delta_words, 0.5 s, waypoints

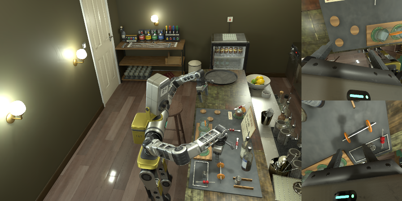R 332 1122 1058, 0 100 1, -46 1 -89, 62. L 348 1045 1631, 18 98 -12, -54 0 -84, 110. Base. Camera 1249, -4 54 84, 100 8 0

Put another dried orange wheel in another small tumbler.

R right 2 down 9 near 85 tipnear 1 ccw 15 L right 0 B500500500
